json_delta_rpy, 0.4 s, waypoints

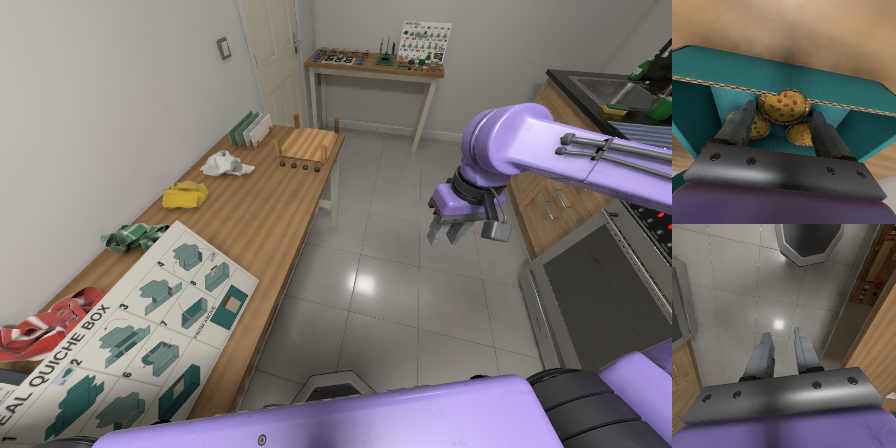R 360 -250 329, 0 0 -100, -1 100 0, 30. L -192 602 45, 4 24 -97, -98 21 1, 76. Base. Camera 125 -8 692, 62 -7 -78, -11 -99 0

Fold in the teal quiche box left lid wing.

{"right": {"position": {"x": 0.5, "y": -0.6, "z": -0.3}}, "left": {"position": {"x": 1.8, "y": -0.6, "z": 92.4}, "rotation": {"roll": 0.0, "pitch": -0.3, "yaw": 0.0}, "grip": 0.79}, "base": {"forward": 0.1, "left": 0.0, "turn_left": 0.0}}
